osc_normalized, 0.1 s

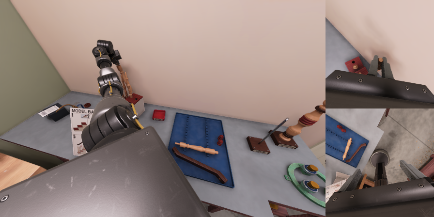R 443 -107 565, 0 0 -100, 0 -100 0, 110. L 220 1041 436, 28 63 -73, 96 -18 22, 11. Base. Head 60 42. Camera 91 73 759, 37 64 -67, 87 -50 0

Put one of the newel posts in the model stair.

[0.000, 0.000, 0.000, 0.000, 0.000, 0.000, -1.00, -0.088, 0.061, -0.095, 0.070, 0.046, -0.006, 1.00, 0.000, 0.000, 0.000, 0.000, 0.000]
